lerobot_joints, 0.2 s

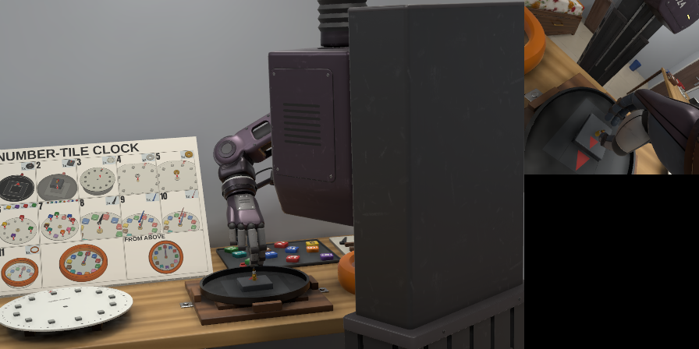R joints 90 38 -119 83 131 -76 -120, 423 -152 855, -1 1 -100, -86 50 1, 19, tips 13 26 103, 20 58 105, 5 58 104, -8 34 54, -18 33 48. Torso joints 659. Base. Camera -738 855 1276, 74 -66 -17, -67 -74 -4
{"j1.pos": 90.3, "j2.pos": 37.8, "j3.pos": -119.3, "j4.pos": 83.5, "j5.pos": 131.4, "j6.pos": -75.6, "j7.pos": -119.6, "grip.pos": 23, "thumb_x.pos": 13.5, "thumb_y.pos": 26.1, "thumb_z.pos": 102.8, "index_x.pos": 19.8, "index_y.pos": 57.7, "index_z.pos": 104.5, "middle_x.pos": 5.2, "middle_y.pos": 57.6, "middle_z.pos": 104.1, "ring_x.pos": -8.3, "ring_y.pos": 33.8, "ring_z.pos": 53.6, "little_x.pos": -17.7, "little_y.pos": 32.6, "little_z.pos": 48.5, "t1.pos": 658.7, "forward.pos": 0.0, "left.pos": 0.0, "turn_left.pos": 0.0}

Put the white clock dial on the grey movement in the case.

{"j1.pos": 91.0, "j2.pos": 38.1, "j3.pos": -119.1, "j4.pos": 84.0, "j5.pos": 131.7, "j6.pos": -76.3, "j7.pos": -119.2, "grip.pos": 39, "thumb_x.pos": 12.8, "thumb_y.pos": 17.1, "thumb_z.pos": 104.5, "index_x.pos": 20.1, "index_y.pos": 62.0, "index_z.pos": 105.1, "middle_x.pos": 5.1, "middle_y.pos": 61.3, "middle_z.pos": 105.1, "ring_x.pos": -8.4, "ring_y.pos": 33.9, "ring_z.pos": 54.9, "little_x.pos": -17.7, "little_y.pos": 32.7, "little_z.pos": 49.9, "t1.pos": 661.4, "forward.pos": -0.2, "left.pos": 0.0, "turn_left.pos": 0.0}
